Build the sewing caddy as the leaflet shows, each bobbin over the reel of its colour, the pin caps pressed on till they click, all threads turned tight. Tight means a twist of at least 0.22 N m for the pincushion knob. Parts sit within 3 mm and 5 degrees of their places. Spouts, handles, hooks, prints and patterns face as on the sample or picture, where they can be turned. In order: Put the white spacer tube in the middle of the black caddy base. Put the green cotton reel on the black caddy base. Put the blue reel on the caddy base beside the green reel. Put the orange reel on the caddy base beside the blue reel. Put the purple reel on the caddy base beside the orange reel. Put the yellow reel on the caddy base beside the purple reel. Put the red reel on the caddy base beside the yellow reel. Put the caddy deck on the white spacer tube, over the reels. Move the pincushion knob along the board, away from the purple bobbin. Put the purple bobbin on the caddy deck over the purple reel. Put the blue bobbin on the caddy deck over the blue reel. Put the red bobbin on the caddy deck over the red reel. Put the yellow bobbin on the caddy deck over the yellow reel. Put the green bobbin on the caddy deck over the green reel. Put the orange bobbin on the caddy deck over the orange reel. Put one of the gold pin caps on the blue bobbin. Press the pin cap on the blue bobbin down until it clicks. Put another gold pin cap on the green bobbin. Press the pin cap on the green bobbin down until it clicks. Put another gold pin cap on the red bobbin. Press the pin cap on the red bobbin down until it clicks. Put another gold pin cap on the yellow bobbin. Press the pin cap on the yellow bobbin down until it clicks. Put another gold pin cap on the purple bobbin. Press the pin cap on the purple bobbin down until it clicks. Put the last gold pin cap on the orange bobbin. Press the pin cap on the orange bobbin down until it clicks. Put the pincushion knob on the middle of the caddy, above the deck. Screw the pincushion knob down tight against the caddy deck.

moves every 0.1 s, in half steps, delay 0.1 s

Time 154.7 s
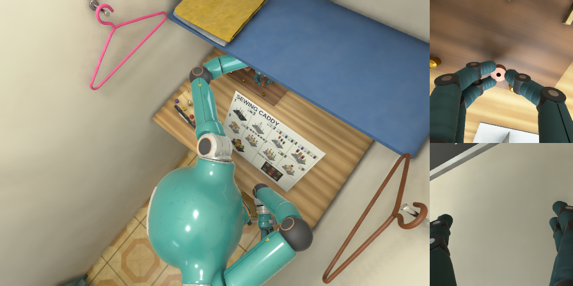C571 R523739210505501400535594503126t500425646i512574647m488574647e536675233 L529753409500600500591500458010t500513645i512485646m488486647e457695383

L399480491t500490496i500507497
L400480489m500509497
L400480489i500507497
L400480489t500491496i500506498m500508497e424500452
L400480489t500492497i500505499m500507498e429502448
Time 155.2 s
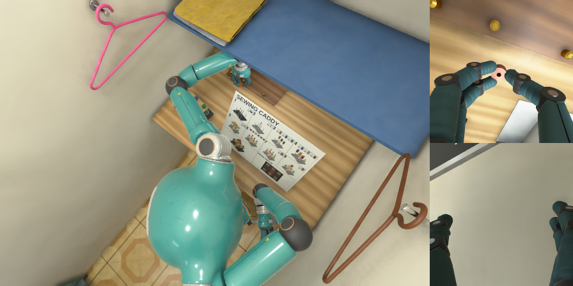C571 R522739210505501400535594503126t500425646i512574647m488574647e536675233 L502747406500600501591500458009t500513645i512486646m488487647e432694372

L400480489t500493497
L399480491
L399480491
L400480489
L400480489
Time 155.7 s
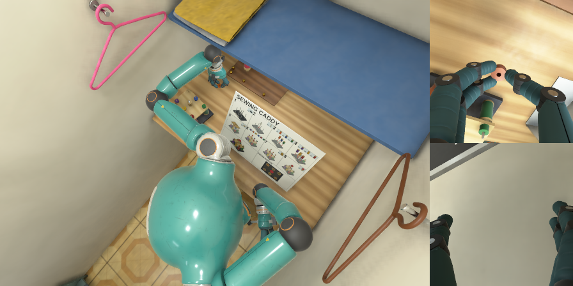C571 R522739210505501400535594503126t500425646i512574647m488574647e536675233 L471740402500600501591500458010t500513645i512486647m488487647e413693356

L399480491
L399482491
L402482490e468494444
L411484491e476496451
L433494495e484498464
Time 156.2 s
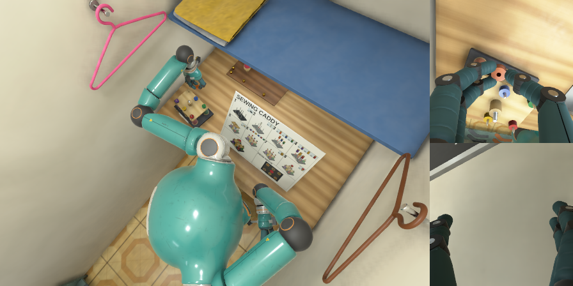C571 R522739210505501400535594503126t500425646i512574647m488574647e536674233 L444735399500600500591500458010t500513645i512486646m488487647e402690339

L456504496
L480506498
hold
L500500500
hold
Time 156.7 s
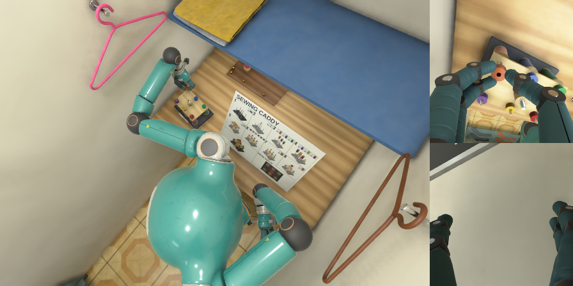C571 R522739210505501400535594503126t500425646i512574647m488574647e536674234 L433734398500600500591500458010t500513645i512486646m488487647e399690333

hold
L503504500500500503500
L503506500501500506500
L503508500
L502510501
L500512500
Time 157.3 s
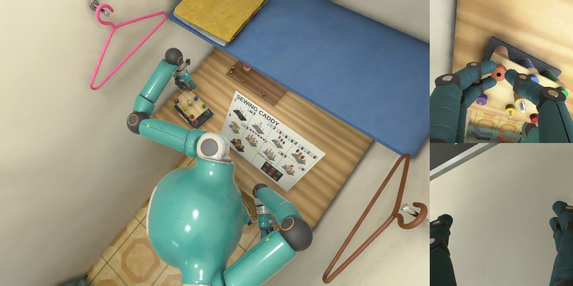C571 R522739210505501400535594503126t500425646i512574647m488574647e536674234 L433736398497600501591503458010t500513645i512486646m488487647e399690333

L500512500
L500512500
L500512500
L500510500
L500510500
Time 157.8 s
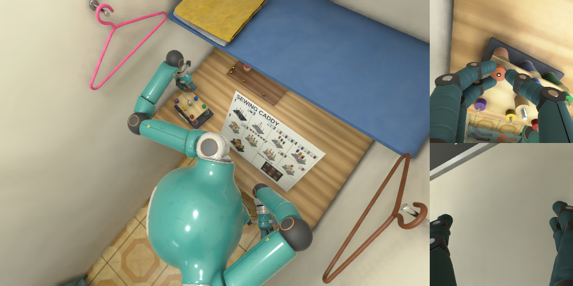C571 R522739210505501400535594503126t500425646i512574647m488574647e536674234 L433739398498600501591502458010t500513645i512486647m488487647e399692333

L500510500
L500510500
L500506500
hold
hold
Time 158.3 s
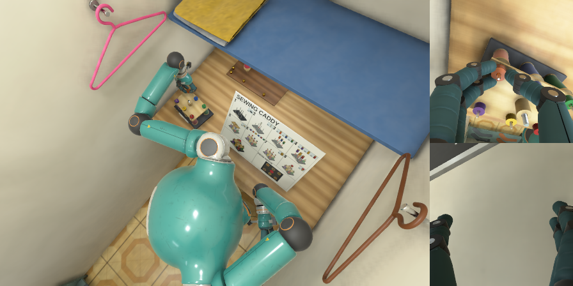C571 R522739210505501400535594503126t500425646i512574647m488574647e536674234 L433741398498600501591503458010t500513645i512486647m488487647e399693333

Lt500497499i500503499m500504499
L500498500t500499500i500501500m500501500
Lt500501500i500498500m500498500
L500496500t500502500i500497500m500497500
Lt500504500i500496500m500496500
L502494501t500508500i500492500m500492500
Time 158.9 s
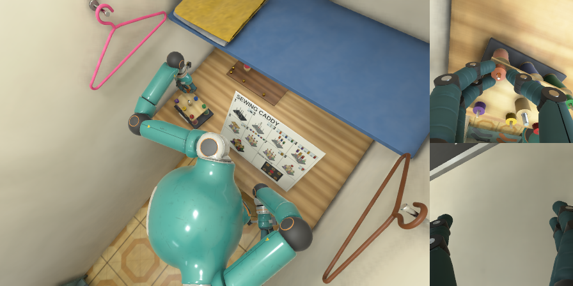C571 R522739210505501400535594503126t500425646i512574647m488574647e536674234 L433741398498600501591502458013t500514646i512484647m488485648e399693333

L510484507500502500500i500494500m500494499
L523478516500504500500i500497500
L548492533500506500500
L569510551498508499500e537508572
L581520559498510499500e547516579
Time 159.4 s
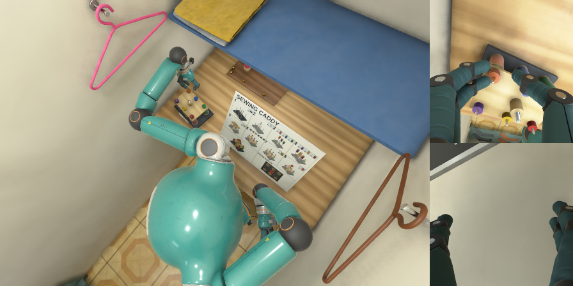C571 R522739210505501400535594503126t500425646i512574647m488574647e536674234 L437737401498600501590503456028t500522646i512477647m488478647e402690339

L581522559501510498500
L579520558501510498500
L579520558501510498500
L581522559501510498500
L579522558500510500500
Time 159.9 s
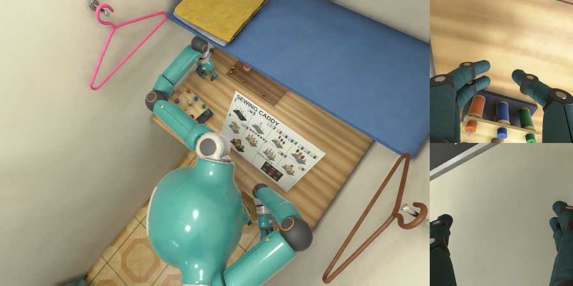C571 R522739210505501400535594503126t500425646i512574647m488574647e536674233 L461743418499600500585501447028t500523646i512478647m488478647e416693360

L579520558500510500500
L579520558503510500500e579512555
L576520555503510500500e581512549
L571520552501510498500e579508541
L559516541501508498500
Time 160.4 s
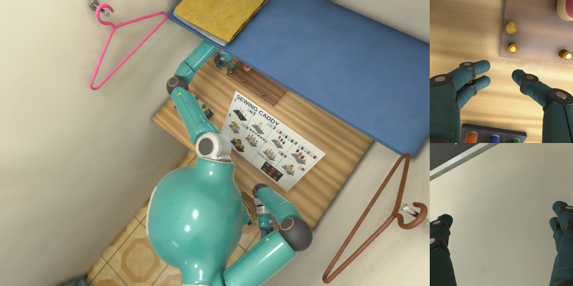C571 R523738210505501400535594503126t500425646i512574647m488574647e536674234 L482749434499600500580500439028t500523646i512478647m488478647e437696375

L543510530501506498500
L520504517
hold
hold
hold
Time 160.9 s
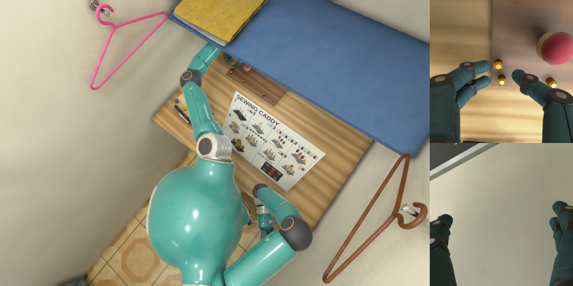C571 R523739210505501400535594503126t500425646i512574647m488574647e536674234 L492752441500600499577500436028t500523646i512478647m488478647e449696380

L500518500t500494500i500505500m500505500
L500536500
L500538500t500494500i500505500m500505500
L500530500t500494500i500505500m500505500
L500518500t500494500i500505500m500505500
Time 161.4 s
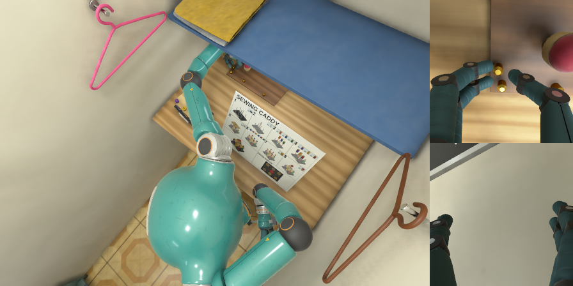C571 R522739210505501400535594503126t500425646i512574647m488574647e536674234 L492758441500600500577500436018t500517646i512482647m488482647e449699380

Lt500494500i500505500m500505500
Lt500494500i500506500m500505500
Lt500499500i500506500m500505500
Lt500497498i500502499m500502499
Lt500493497i500504498m500504498
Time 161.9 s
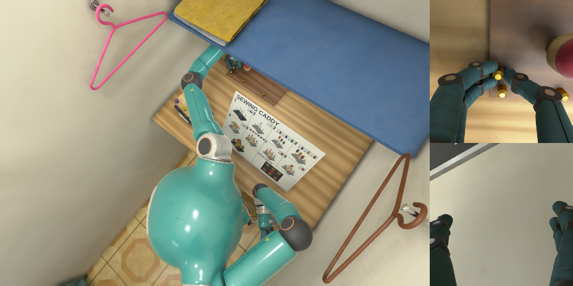C571 R522739210505501400535594503126t500425646i512574647m488574647e536674234 L492760441500600500577500436007t500511646i512487647m488487647e449700380

L498496499t500489495i500506497m500505497
L490476490t500489495i500507497m500506497
L479456478i500508496m500507497
L460454455500502500500i500508497e438484476
L444462434500504500500t500491496e417490462
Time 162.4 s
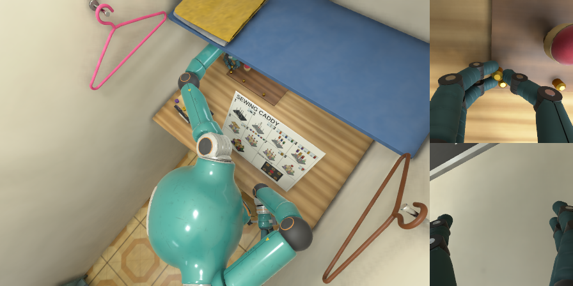C571 R523739210505501400535594503126t500425646i512574647m488574647e536674234 L489755439500600500577500436004t500509645i512488647m488488646e445697379

L433468424499504502500e411494450
L432470423
L433470424498504499500
L433470424498504499500
L432470423497504500500
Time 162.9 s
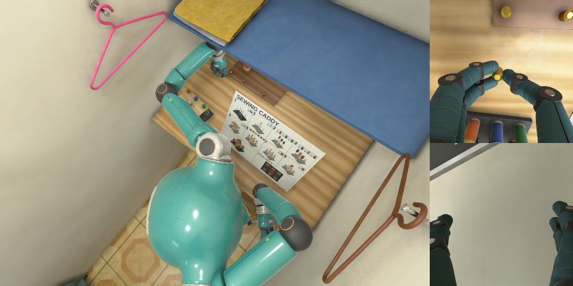C571 R522739210505501400535594503126t500425646i512574647m488574647e536674234 L474746421500600501575501434004t500509645i512488647m488488646e422695365

L433470424497504500500
L433470424e441492424
L433470424498504499500e445494418
L436470428e452490418
L440474432499502502500e462490422
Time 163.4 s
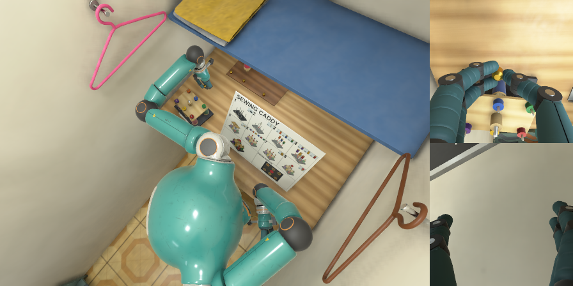C571 R522739210505501400535594503126t500425646i512574647m488574647e536674234 L454737398500600501572500431004t500509645i512488647m488488646e404691344

L455488449499502502500
L471500468
L486504485
hold
hold
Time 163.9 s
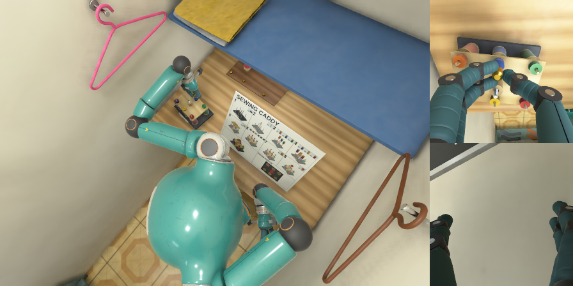C571 R522739210505501400535594503126t500425646i512574647m488574647e536674234 L444734386500600500571500430004t500509645i512488647m488488646e398691329

hold
L500502500
L500506500
L501510498502500501500
L501512498
L500510500
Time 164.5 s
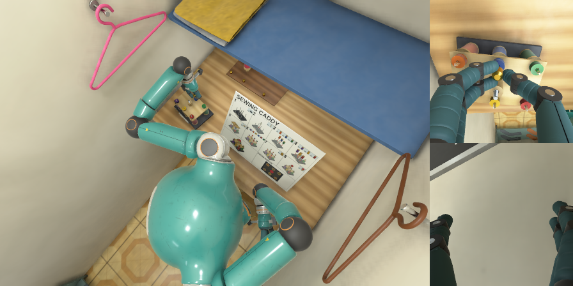C571 R522739210505501400535594503126t500425646i512574647m488574647e536674234 L444735386499600500571501430004t500509645i512488647m488488646e398691329

L500508500
L500508500
L500508500
L500508500
L500506500
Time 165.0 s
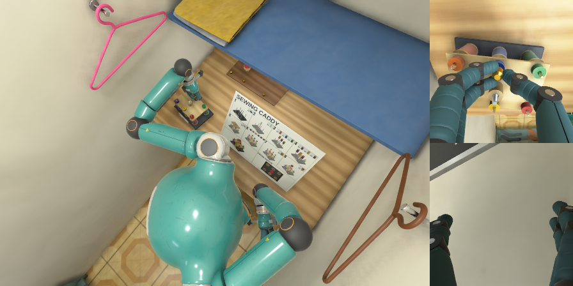C571 R522739210505501400535594503126t500425646i512574647m488574647e536674234 L444737386499600501571501430004t500509645i512488647m488488646e398693329

hold
hold
Lt500494498i500506498m500505499
Lt500498499i500502499m500502499
Lt500501500i500499500m500499500
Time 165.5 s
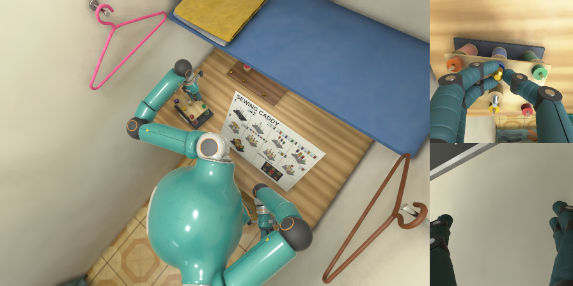C571 R522739210505501400535594503126t500425646i512574647m488574647e536674234 L444738386499600501571501430004t500509645i512488647m488488646e398693329

Lt500502500i500498500m500498500
Lt500503500i500497500m500496500
Lt500505500i500495500m500495500
Lt500508500i500493500m500493500
Lt500506500i500496500m500497500
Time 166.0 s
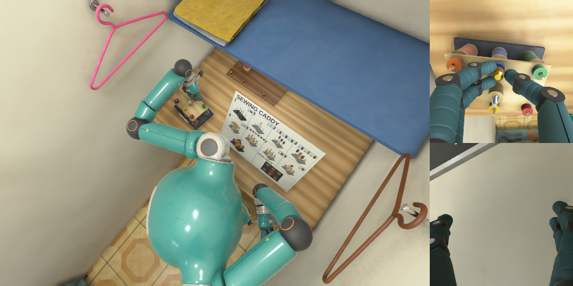C571 R522739210505501400535594503126t500425646i512574647m488574647e536674234 L444738386499600501571501430012t500513646i512485647m488484646e398693329

Li500499500
hold
L500498500
L499490502
L497480505
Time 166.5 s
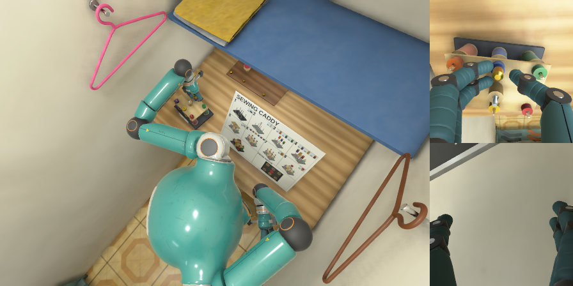C571 R522739210505501400535594503126t500425646i512574647m488574647e536674234 L444738386499600501571501430021t500519646i512481647m488481646e398693329

L490474510
L485476514498500499500
L480488518
L479500520
L490516510
